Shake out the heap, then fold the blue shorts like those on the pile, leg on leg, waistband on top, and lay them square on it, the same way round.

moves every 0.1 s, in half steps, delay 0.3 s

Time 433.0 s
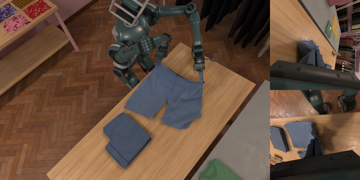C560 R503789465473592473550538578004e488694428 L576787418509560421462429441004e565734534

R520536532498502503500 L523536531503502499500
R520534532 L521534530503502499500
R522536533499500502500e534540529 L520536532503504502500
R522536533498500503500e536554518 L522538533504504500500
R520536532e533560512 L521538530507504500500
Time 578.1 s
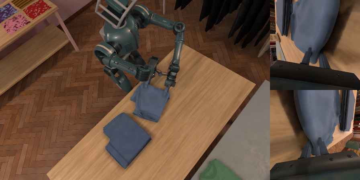C560 R477827438467571438466429438025e476743415 L513827418466571438534570563026e545760520

R500506500500500500495 L500506500500500500494
R501504498 L501506498
R499504497 L501506498
hold
hold
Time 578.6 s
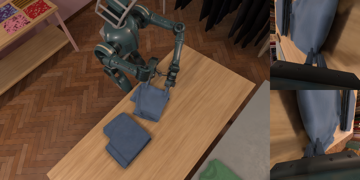C560 R477828438467571438466429438012e477744415 L513828418466571438534570562012e544761520

R500502500500500500495 L501504498500500500495
hold
hold
R498502499502500501495 L500506500501498498495
R498502499502500501495 L500506500501498498495
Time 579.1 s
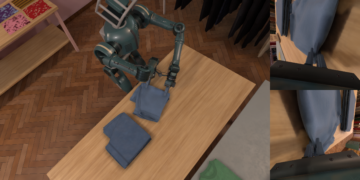C560 R477828438467571437466429438010e477744415 L513828417466571438534571562011e544762520

hold
hold
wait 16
R498498499 L501500498
R499492497 L501494498
R498484496 L499488497
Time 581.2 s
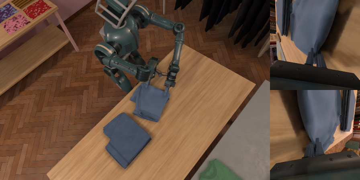C560 R477828438467571438466429438010e477744415 L513828417466570437533571562010e544761520

R498478496 L499480497
R498472496 L499472494500502500500
R498470496 L499468494
R497468493497502501500 L499466494
R497466493 L499468494
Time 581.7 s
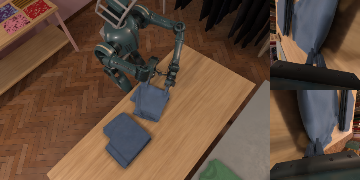C560 R477824437467571438466430438009e476742414 L513824417467571438534570563010e545759520

R499468494 L499468494
R496470495 L498468496500502500500
R498470496 L498470496
R498474496 L498474496
R497482498 L499482497
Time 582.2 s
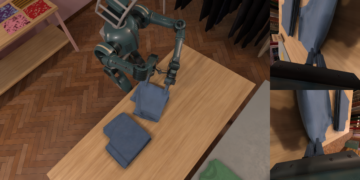C560 R476815435466571438466429438009e473736411 L512815415466571438534570562010e545754519

R498488499500502500500 L501488498
R501494498 L501494498
hold
R500500500
hold
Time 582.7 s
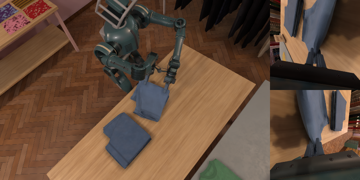C560 R476810435466571438465429438009e471731410 L512810414466571439535570562010e545750519

hold
hold
hold
hold
R497498501
L500498500
R500500500
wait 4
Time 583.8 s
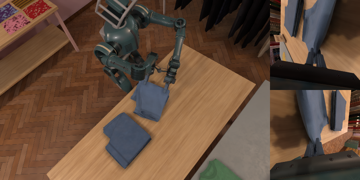C560 R475809435466571438465429439009e471731409 L512810414466571439535570562010e545750519

hold
R499490497 L499490497
R497480493501498498500 L497480493
R495468490502498497500e482458495 L495466490
R494458487502498497500e477438499 L494456487
R494448484502496497500e467440493 L493446486
R492442483500496496500 L491442485
